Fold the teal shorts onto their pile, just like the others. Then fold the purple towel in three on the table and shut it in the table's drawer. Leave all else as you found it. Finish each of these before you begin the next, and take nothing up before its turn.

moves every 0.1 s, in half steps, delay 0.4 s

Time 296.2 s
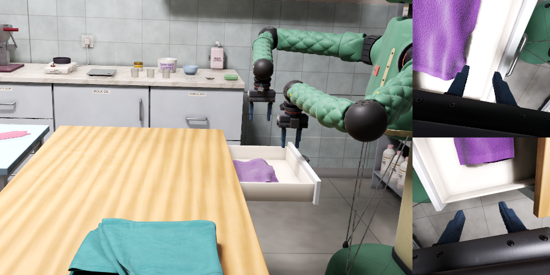C516 R565628752500600500400500493064e588550874 L590640699499600500600501506044e618580577

L548516524
L541520519500502500500
L535524514
L534530510500500500497
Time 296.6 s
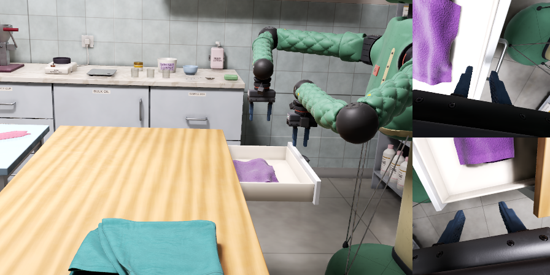C516 R565628753500600500400500493064e588550874 L601641706499600500600501506032e614583582

L527534505500500503497
L520534501499502507500
L514536499499500517500
L510536498498500524500
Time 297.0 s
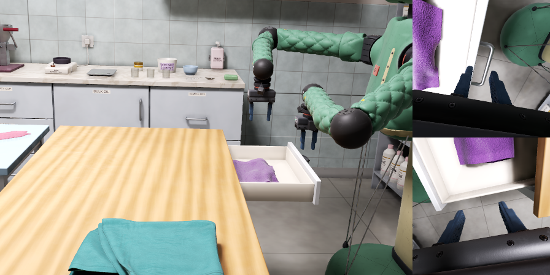C516 R565628753500600500400500493064e588550874 L610646711499600500600501505032e612589585

L507534495499502526500
L502534494500500521500e512516495
L502532491500500516500
L501526493499500510500
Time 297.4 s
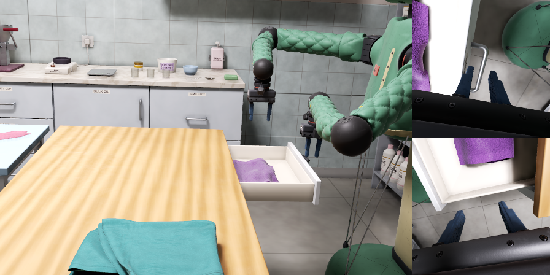C516 R565628753500600500400500493064e588550874 L614654711493600500600507505029e613595587

L501514496
hold
L503498500
hold
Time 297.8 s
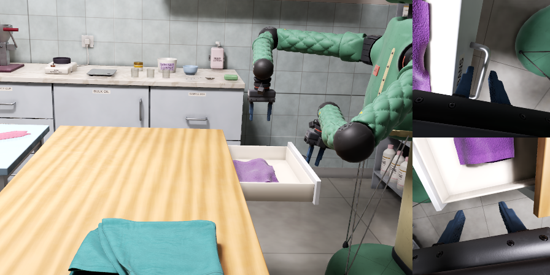C516 R565628753500600500400500493064e588550874 L615662710478597499597522504029e616599586

hold
hold
hold
L501498498
hold
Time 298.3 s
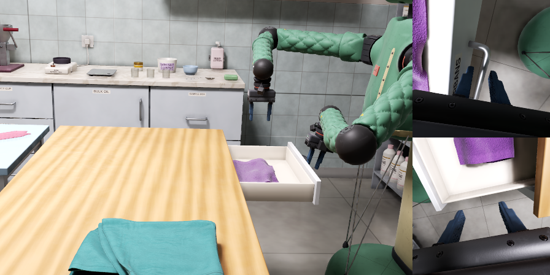C516 R565628753500600500400500493064e588550874 L615664709476597499597524504029e617600586

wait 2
R502502486500500500496
R502508470500500500490
R501514459
R502518454500500500489
R501524452e470516451
